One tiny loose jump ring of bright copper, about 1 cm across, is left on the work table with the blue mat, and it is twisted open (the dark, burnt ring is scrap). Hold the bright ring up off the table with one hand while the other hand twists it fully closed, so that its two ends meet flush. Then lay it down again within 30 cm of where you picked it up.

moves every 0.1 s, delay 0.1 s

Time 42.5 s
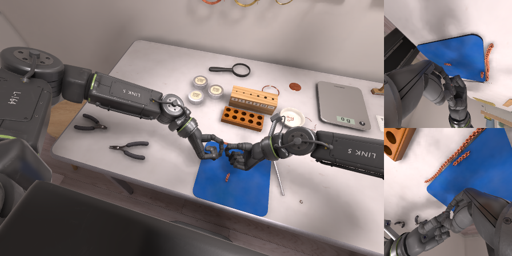C558 R523625308402509518505598480000t515534590i516544591m506536557r491535551l482534546e614564260 L524624309599510488516430569000t514465589i516457590m506462553r492464547l481465543e422563318

R495499500485501503500m500501500 L505498500500509502500t502496499i501505498
R495499500484501503500 L505498500500509501500
R495499500485501503500 L505498499500509501500
Rm500500499
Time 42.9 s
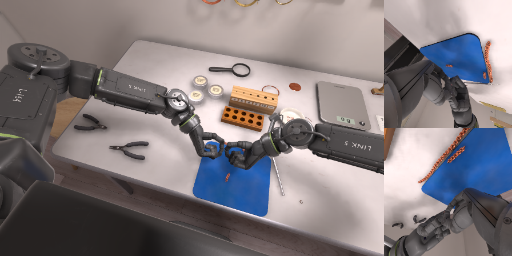C558 R523625308402509518501593462000t515534590i516544591m506537557r491535550l482534546e613565261 L524624309597512477525430567000t514465588i516456590m506462553r492464547l481465543e425563320

R495499499495500501500
Rl500500499
Rt500503500
Lt501497499
hold
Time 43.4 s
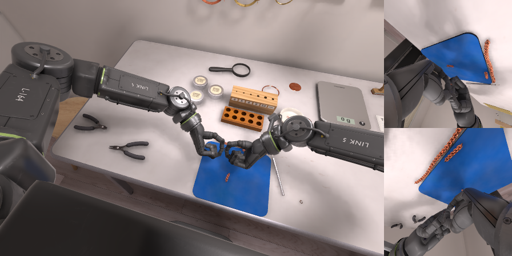C558 R523625308402509518500591458000t515534590i516544591m506537556r491535550l482534545e613566261 L524624309596512475527431567000t514465588i516456590m506462553r492464547l481465543e426563320

R496500499 L503499499
R497500499 L502499499
R499499499 L500499499
R500499499 L499499499
Rt499505499i501494497m500500499r500501499l500501500 Lt501499500i500503499m500501502r500500501l500500501
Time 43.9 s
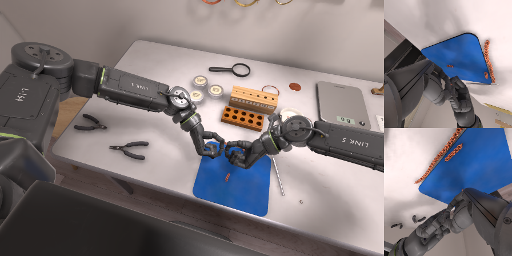C558 R523625308402508518500591458000t515534590i516544591m506537556r491535550l482534545e613566261 L524624309596512475526430567000t514465589i516456591m506462553r492464547l481465543e426563320

Rt500506498l500501499 L500500499t501502501i500498500m500502506r500502505l501502504
Rt500504498i501495497m500501498r500501498 Lt500505502i499495501m500500507l501503505
Li499495501m499500508r500501507l501502505
Rt500504498 Lr500500504
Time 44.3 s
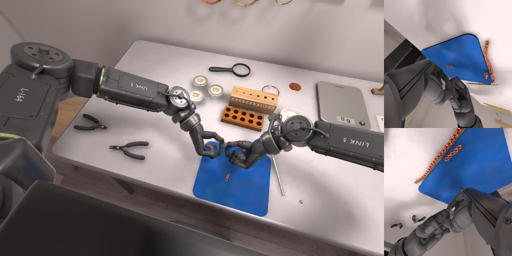C558 R523625308402508518500591458000t515534591i516543591m506537554r491536549l482535544e613566261 L524624309596512475526430567000t514467589i516454591m506463559r492466552l482467547e426563320

Lt500504502l500500502
Ri501496498 Lm500500501r500500501
Rm500499501r500500501 Lt500504502l500500501
Rl501500501
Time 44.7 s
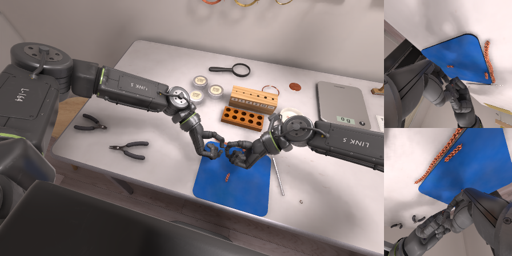C558 R523625308402508518500591458000t515534591i516543591m506538554r491536548l482535544e613566261 L524624309596512475526430567000t515469590i515451592m505463562r492466555l482467549e426563320

hold
Rt500504498 Lt501500500
Rt500505497i500496498m500500499r500500499l500500499 Lt500499499
Rt501506497i501495497m500501499
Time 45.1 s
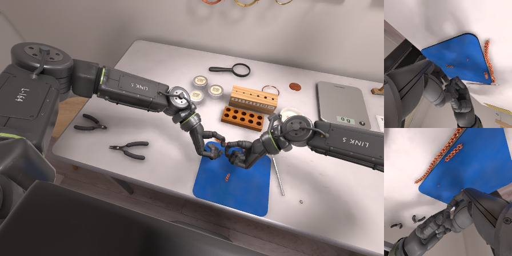C558 R523625308402508518500591458000t515535590i517543591m506537555r492536549l482535545e613566261 L524624309596512475526430567002t515472591i515451592m505463562r492466555l482467550e426563320

Ri501495497m500501498r500501498
Rl500501499 Lt500499500
hold
Rt501503498i499497498r500500499l500501499
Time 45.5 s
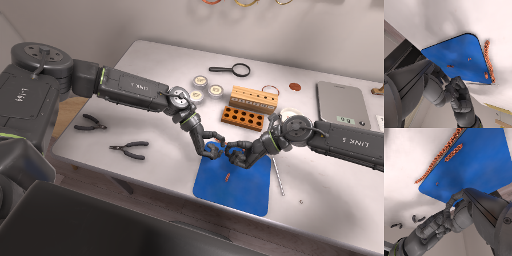C558 R523625308402508518500591458000t514535590i518542591m506538553r492536547l482535543e613566261 L524624309596512475526430567001t515471590i515451592m505463562r492466555l482467550e426563320

Rt501502499i499499499m500500501r500499501l500499501
Rt501501499m500499503r500499502l501499502
hold
R502499499m500499503r500499502l501499502 L500499499500499501500
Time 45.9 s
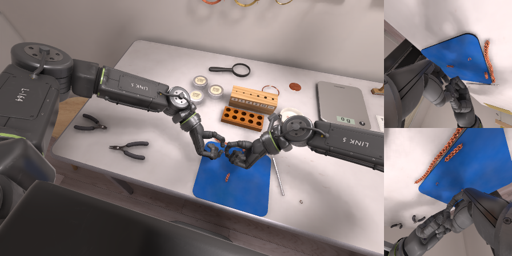C558 R523625308402508518500591458000t514534590i517543591m506537555r492535549l482534544e613566261 L524624309596512475526430567000t515470591i515451592m505463562r492466555l482467550e426563320

R513497497 L499499500496495505500
R525495496 L497498501492490509500
R534493495r500500501 L497497502488487512500
R537492495t500502499 L497497503488485514500
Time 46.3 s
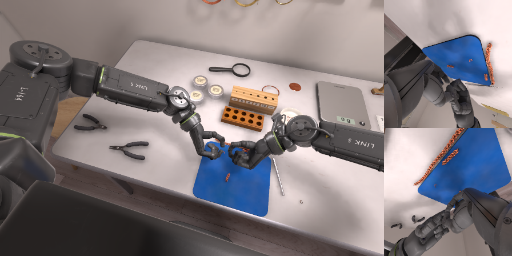C558 R528624307402509518500591458000t514534590i517543591m506537557r492535550l482534546e616565257 L523624309597517481526436573000t515470591i515451592m505463562r492466555l482467550e425561320

R538492496 L498497502487485514500
R537492496 L498497502487485514500
R537493496 L498497502487485514500
R535493495 L499498502487485514500e507483504
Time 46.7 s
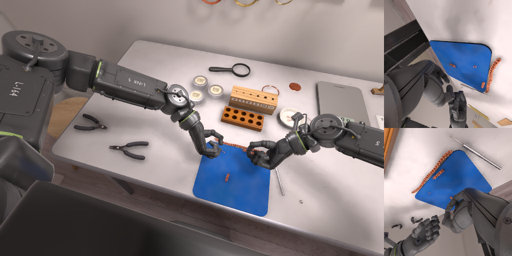C558 R542621306402509518500591458000t514534590i517543591m506537557r492535551l482534546e620563249 L522624311595532495521453586000t515470591i515451592m505463562r492466555l482467550e426556321

R525495497 L500497502487485514500
R512497498e502495497 L501498503488485515500
L501497503488485515500
Ri500499499 L502497502488485514500
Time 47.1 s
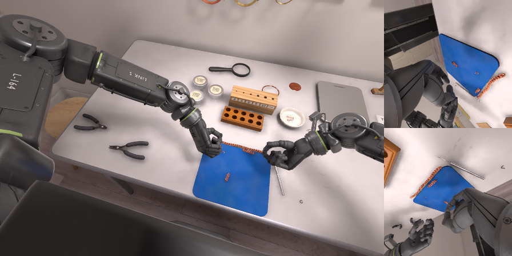C558 R550620305402508518500591458000t514534590i517543591m506537557r492535551l482534546e622561246 L522624313588548505511469595000t515470591i515451592m505463562r492466555l482467550e429549322

L502497502487485514500
L503497501487485514500
L504497502487485514500
L505498502488484514500
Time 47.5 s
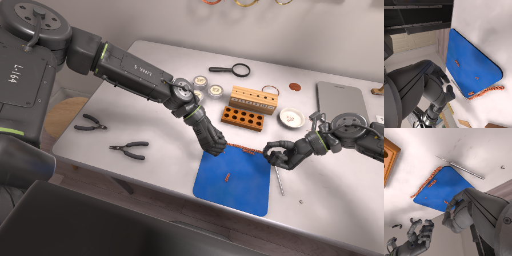C557 R550618304402508518500591458000t514534590i517544591m506537557r492535551l482534546e623559244 L524622312576564512497485599000t515470591i515451592m505463562r492466555l482467550e434542321

L505498502488484514500
L505498502488485513500
L503498501491490509500
hold
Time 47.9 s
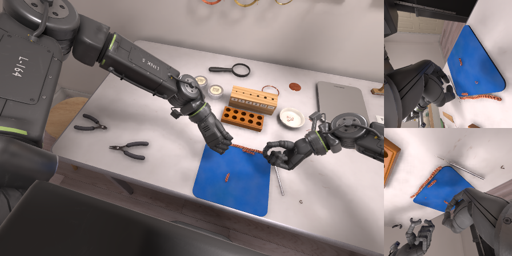C557 R550618304402508518500591458000t514534590i517544591m506537557r492535551l482534546e623559244 L525622313562577515479498598000t515470591i515451592m505463562r492466555l482467550e440538322

hold
hold
hold
hold
hold
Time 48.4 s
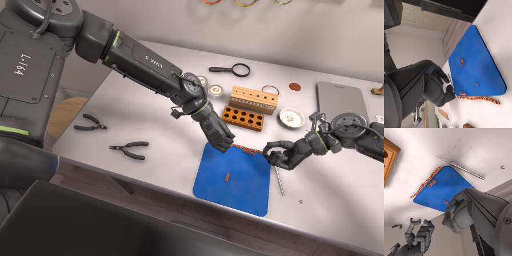C557 R550618304402508518500591458000t514534590i517544591m506537557r492535551l482534546e623559244 L525621313560579514477500597000t515470591i515451592m505463562r492466555l482467550e440538322

hold
L498500499
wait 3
L500499499
Rt501499502i499503505m500500501
Rt499488510i497518513m500500502r500500501l500500501
Rt499469515i496535514m499500504r500500502
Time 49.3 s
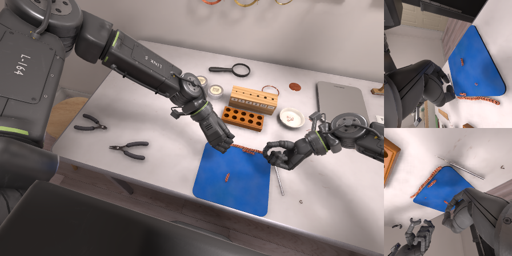C557 R550618304402508518500591458000t514534591i516545594m506537557r492535551l482534546e623559244 L525621313560579514477500597000t515470591i515451592m505463562r492466555l482467550e440538322

Rt498460511i497540507m499500505r500499504l500499503
Rt498467503i499527500r500499504l500499503
Rt500482498i500511498m500500502l500499503
Rt500492498i500505499
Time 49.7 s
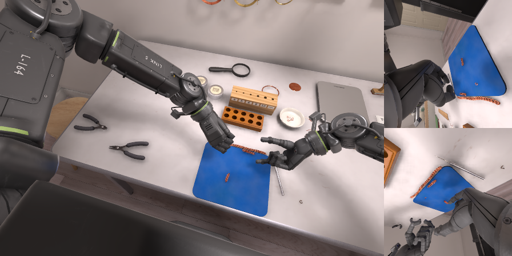C557 R550618304402508518500591458054t512495604i513586605m505537562r492534555l482533549e623559244 L525621313560579514477500597000t515470591i515451592m505463562r492466555l482467550e440538322

hold
hold
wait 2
Lt500503504i499496505
Lt500514511i498484512
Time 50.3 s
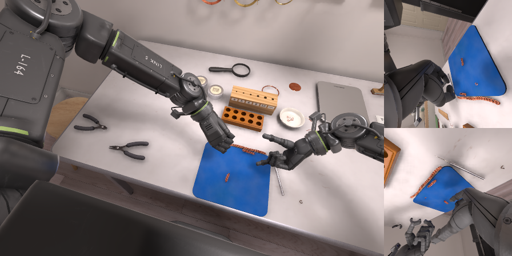C557 R550618304402508518500591458061t512489603i513589604m505536562r492534555l482532550e623559244 L525621313560579514477500597001t515471591i515450593m505463562r492466555l482467550e440538322

Lt500528514i497469513
Lt499534509i498468507
Lt499528503i500479501
Lt498516499i501489498
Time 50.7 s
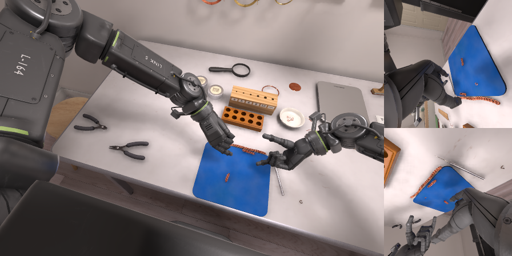C557 R550618304402508518500591458061t512489603i513589604m505536562r492534555l482532550e623559244 L525621313560579514477500597051t514504605i512416605m505463562r492466555l482467550e440538322

hold
hold
Li500498499
hold
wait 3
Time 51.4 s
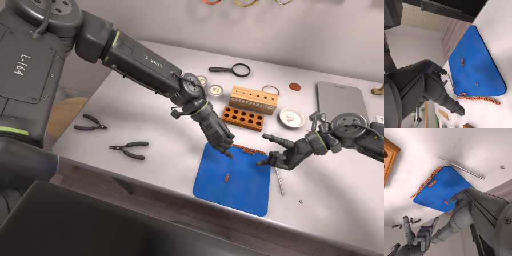C557 R550618304402508518500591458061t512489603i513589604m505536562r492534555l482532550e623559244 L525621313560579514477500597059t513510603i513415605m505463562r492466555l482467550e440538322

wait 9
Rt500510501i500495501 L499502499t500491501i500505500
Rt500515502i500490502 L499505499t500485501i500510500
Rt500515501i500488501 L499509499t500485501i500510500
Rt500512500i500486500 L499511499t500488500
Rt500510500i500488500 L499513500t500488500i500507499
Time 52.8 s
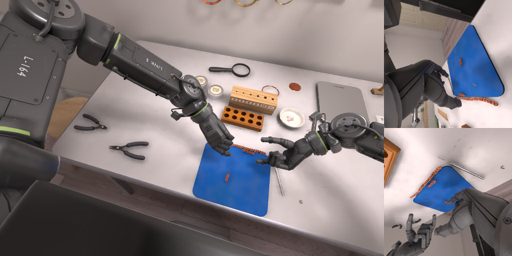C557 R550618304402508518500591458038t513505605i513576605m505536562r492534555l482532550e623559244 L525624313560579514477500597037t513495605i513426606m505463562r492466555l482467550e440540322

Rt500512500i500488500 L499513500t500487500i500511500
Rt500513500i500487500 L499513500t500488500i500512500
Ri500488500 L499512499t500491500i500512500
Rt500509500i500488500 L500511499t500492500i500512500
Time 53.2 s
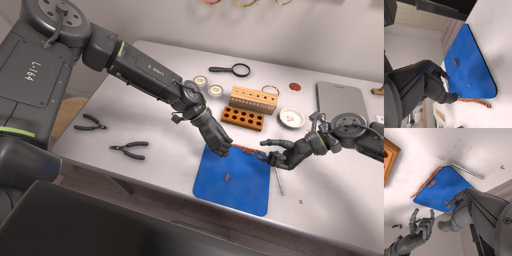C557 R550618304402508518500591458017t513519605i513561605m505536562r492534555l482532550e623559244 L525629313560579514477500597018t513481605i513438606m505463562r492466555l482467550e441544323

Rt500510500i501488500 L500510499t500493500
Rt500504500i500497500 L500509499t501490497i501511497m500500499r500500499
Rt501512496i502488496m500500499r500500499l500501499 L499507499t500499500i500503500m500501500r500500501
Rt500502500i500497500m500500501r499500500l500501500 L499506499t500498500i500502500m500501500
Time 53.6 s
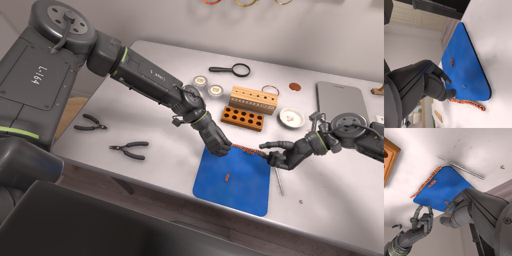C557 R550618304402508518500591458004t513527604i513551605m505536562r492534555l482532550e623559244 L525632313560579514477500597003t513472603i514450604m505463562r492466555l482467550e442546323

Rt501507498i501493498m500500499 L499505499t501489496i502512496m500500499r500500499l500500499
Rt502518492i503483492m500500498r500500498l501500499 L499505499t499500500i500501500m500499500r500501500l501500500
Rt500499501i500502501m500501500r501500500l501500500 Lt500495499i500505499r500500499
Rt500504499i500497499m500500501 Lt501486495i502513494m500500498r500500498l500500499
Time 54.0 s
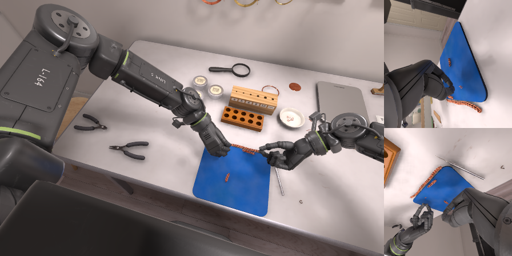C557 R550618304402508518500591458000t513535602i514543603m505537561r492534554l482533549e623559244 L525634313560579514477500597000t513470603i514453604m505463562r492467555l482467550e442548323

Rt499497501i499503501m500500497r500500497l500500498 Lt500500501i499500500m500500501r500499500l500500501
Rt500502500i500499500m500500501r500500501l500500501 Lt499505502i498493502m500500501r500500501
Rt499496502i499505502m500500501 Li498492502l500500501
Rm500500502r500500502 Lt500504501
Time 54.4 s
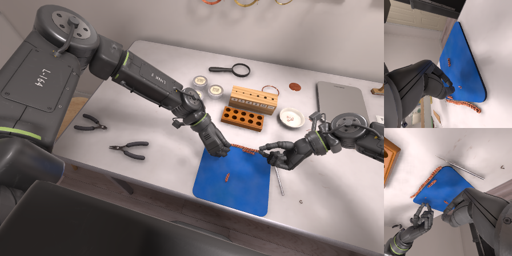C557 R550618304402508518500591458000t513533604i514546604m505537562r492534555l482533550e623559244 L525634313560579514477500597000t512470604i513452605m505463563r492466555l482467550e442548323

Rt500497501m500500501
hold
L499500500t500504500i500497500
L499503502
L498506504t500503500
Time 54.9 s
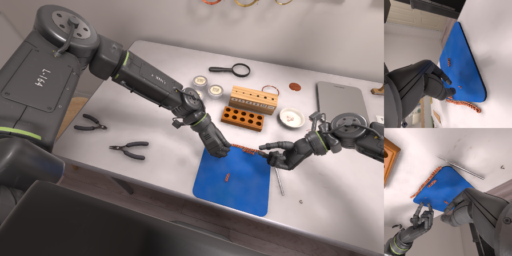C557 R550618304402508518500591458000t513530605i513549605m505537563r492534555l482533550e623559244 L525635314560579514477500597006t513474604i513448605m505463563r492466556l482467550e442548323

L498507503
L499506502
L499504500
hold
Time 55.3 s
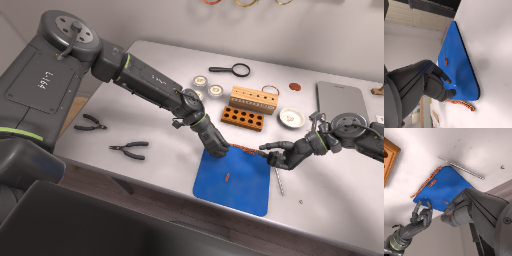C557 R550618304402508518500591458000t513530605i513549605m505537563r492534555l482533550e623559244 L525637315560579514477500597007t513475604i513447605m505463563r492466556l482467550e442550323

hold
hold
L499502499
L499505499
L499506499
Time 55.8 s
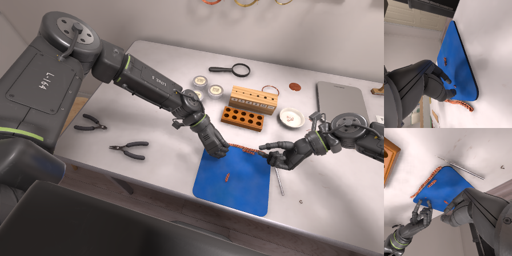C557 R550618304402508518500591458000t513530605i513549605m505537563r492534555l482533550e623559244 L524638315560579514477500597007t513475604i513447605m505463563r492466556l482467550e442551323

L499505499
L499503499
hold
L499501500
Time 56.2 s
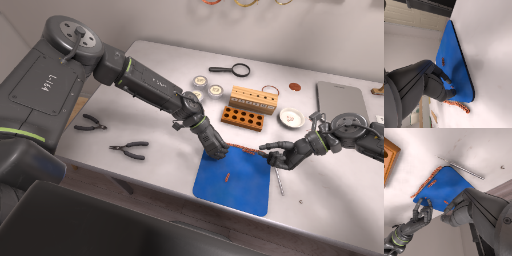C557 R550618304402508518500591458000t513530605i513549605m505537563r492534555l482533550e623559244 L524639315560579514477500597007t512475604i513447605m505463563r492466556l482467550e442552323

hold
Li499499500
Li499499501
hold
Lt501498501i500501501
Lt501496500i501505500
Lt501495500i501506500
Lt500494500i501507500
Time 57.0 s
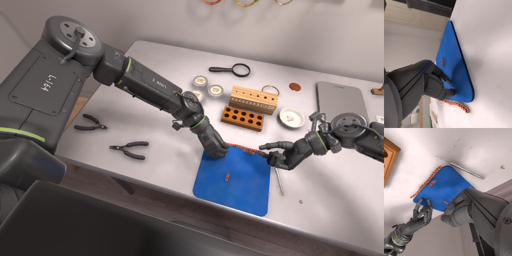C557 R550618304402508518500591458000t513530605i513549605m505537563r492534555l482533550e623559245 L524639315560578514477500597004t513472605i513449606m505463563r492466556l482467550e442552323

Lt500495500i501508499
Lt500495500i501508499
Lt500495500
Lt500497499i501507498
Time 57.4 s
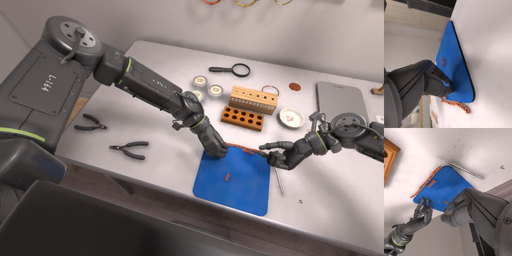C557 R550618304402508518500591458000t513530605i513549605m505537563r492534555l482533550e623559245 L524639315560578514477500597000t513466605i513453607m505463563r492466556l482467550e442552323

Lt501493498i502511497m500500498r500500498l500500498
Li502511497m500500497l501500498
Lr500500497
Lm500500497l501500498
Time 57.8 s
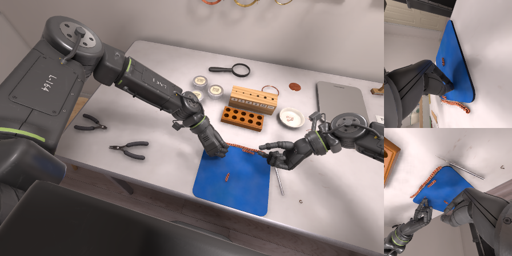C557 R550618304402508518500591458000t513530605i513549605m505537563r492534555l482533550e623559245 L524639315560578514477500597000t513464604i514457605m505463560r492466554l482467548e442552323

Lt500495498m500500497r500500498
L499500500r500500498l500500498
L499498500m500500498
L499496499m500500498r500499498l500499499
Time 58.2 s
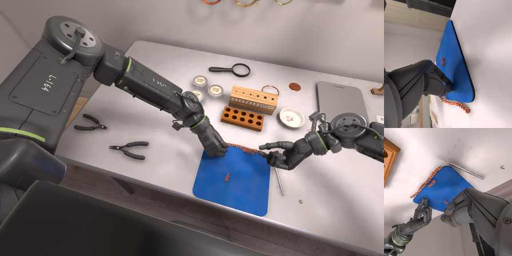C557 R550618304402508518500591458000t513530605i513549605m505537563r492534555l482533550e622559245 L524639315560579514477500597000t512465604i514457605m505463557r492466551l482467546e442552323

L499493499l500499499
L499491499
L499490499
L500490499
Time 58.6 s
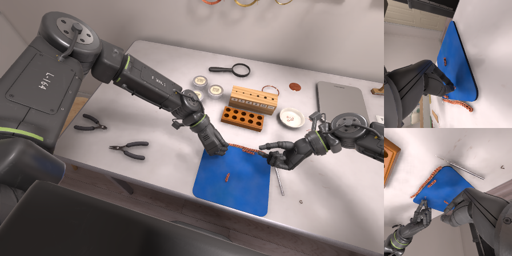C558 R550620305402508518500591458000t513530605i513549605m505537563r492534555l482533550e622561246 L524639316560579514477500597000t512466604i514458605m505463556r492466550l482466545e441552325

L500490499t501495498i500505498
Lm500500501
Lt501496499i501504499r500500501l500500501
L499499500t501496499i501501500m500500502r500500502l500500502
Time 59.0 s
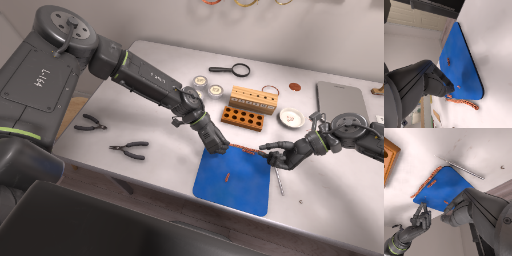C557 R550618304402508518500591458000t513530605i513549605m505537563r492534555l482533550e623559244 L524634314560579514477500597000t512467605i514459605m505463557r492466550l482466546e441548323

L499499500m500500503r500500503
Lt501494498i501504498m500500502r500500501
hold
Rt500496501i500506501 Li500505498m500500499r500500499l500500499
Rt500484502i499519502
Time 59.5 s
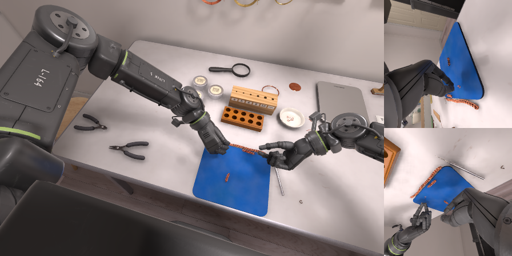C557 R550618304402508518500591458001t513530605i513550606m505537563r492534555l482533550e623559244 L524634315560579514477500597000t512465604i515457605m505463559r492466552l482466547e441548323

Rt500470501i499532500 Li500505499
Rt500465498i500534497
Rt500473496 Li501505498
Rt500485497 Lr500500499
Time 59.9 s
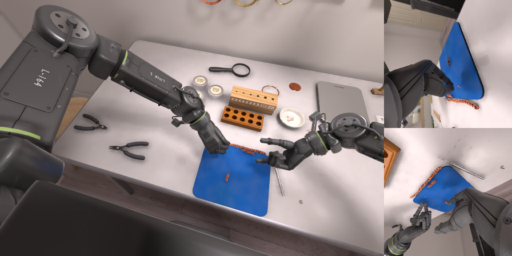C557 R550618304402508518500591458052t513496605i513585605m505537563r492534555l482533550e623559244 L524634315560579514477500597000t512465604i514456606m505463558r492466552l482466546e441548323

Lt500497498
hold
Li501504499
hold
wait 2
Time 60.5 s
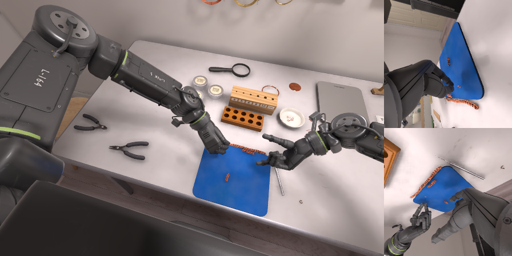C557 R550618304402508518500591458060t513490603i513589604m505537563r492534555l482533550e623559244 L524634315560579514477500597000t512465603i516457606m505463558r492466551l482466546e441548323

hold
Li500503499
Lt500503501i499496501
Lt500517504i498480503m500500501r500500501
Lt499535502i498462500m500500503r500500502l500500501
Lt501537500i499462498m500500504l501501502
Lt501532496i500475496m500500504l500501503
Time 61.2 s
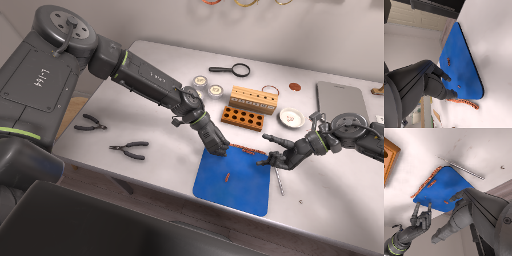C557 R550618304402508518500591458060t513490603i513589604m505537563r492534555l482533550e623559244 L524634315560579514477500597036t511493607i513426608m505463560r492466552l482467547e441548323

Li500484496r500500502l501501502
hold
Ll500500501
Lt500501500r500500502
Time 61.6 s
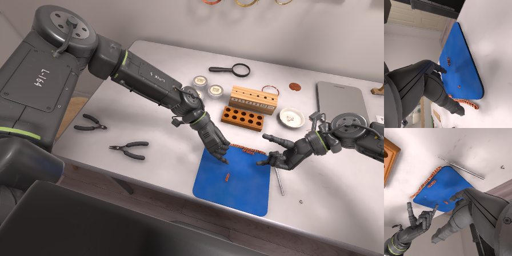C557 R550618304402508518500591458060t513490603i513589604m505537563r492534555l482533550e623559244 L524634315560579514477500597062t513512603i513410604m505463563r492466555l482467550e441548323

Li499501500
Lt500499500
hold
Rt500502500i500495501 Lt500497501i500507502
Rt500507501i499488496 L500500499500499501500t500493502i500512496
Rt500510498i500483488 L501501499501498501500t500490499i500516490
Rt500512493i500486487 L502501499501498502500t500487493i500513486
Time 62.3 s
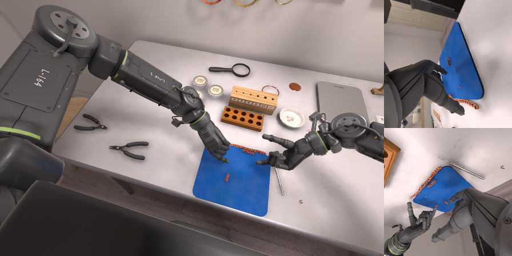C557 R550618304402508518500591458051t513494604i512579603m505537563r492534555l482533550e623559244 L524634315560579514477500597052t512507604i513422604m505463563r492466556l482467550e442548323

Rt500513487i501490491 L502501499501498501500t500488488i500509490
Rt500510488i501489497 L502501499500498501500t500490488i501510496
Rt500511492i501489499 L502502499500497501500t501489492i502510499
Rt500510497i501488500 L502502499500497502500t501489496i501512500
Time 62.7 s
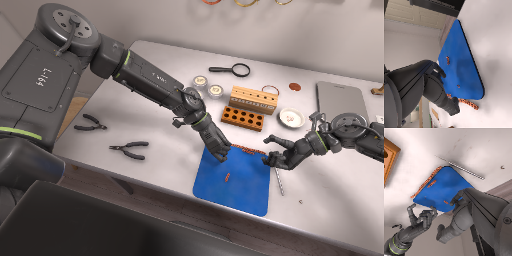C557 R550618304402508518500591458028t513509592i513564592m505537563r492534555l482533550e623559244 L525635315558580517474499597029t513492593i513436592m505463563r492466556l482467550e443547323

Rt501511499i501489500 L502502499501497502500t501490498i501511500
Rt502510500i501495500 L502502499t501489499i500505500
Ri501495500 L502502499501498501500i501504500
Rt501506500 L502502499500497501500t501494500i500502500
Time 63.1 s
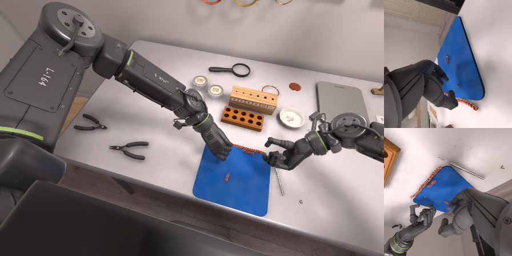C557 R550618304402508518500591458011t514521591i515553592m505537562r492534555l482533550e623559244 L526636315556581519471498596011t514479590i515446592m505463563r492466556l482467550e445547323

Ri500498500 L502502499500497501500t500499500i500503499
Rt500505497i501491496m500500498r500500499l500500499 L502501499500497501500t500496498i501510496m500500498r500500498l500500499
Rt500500499i499500500m500499500r499500500l500499500 L502501499501498501500t500501500i500501500m500501500r499500500l500500501
Rt500501500i500500501m500500501 L501501500501498501500t500497499i500502499m500500499l501500500
